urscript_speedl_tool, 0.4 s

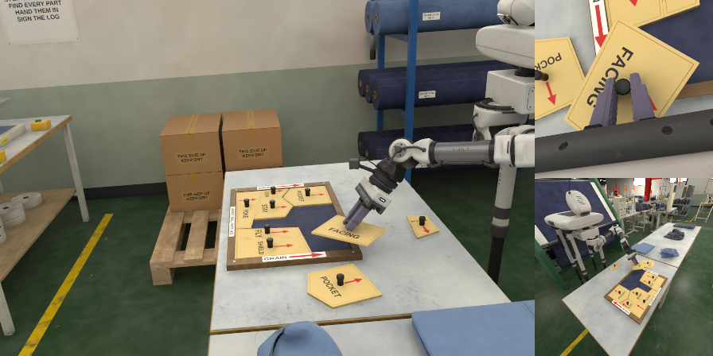R 172 567 1108, -61 79 -5, -8 1 100, 17. Base. Camera 647, -2 36 93, 100 7 0

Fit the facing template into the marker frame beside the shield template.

speedl(in_tool([0.038, 0.055, 0.031, -0.45, 0.00, 0.57]), a=5)
rq_move(254)
set_base([0.000, 0.000, 0.000])
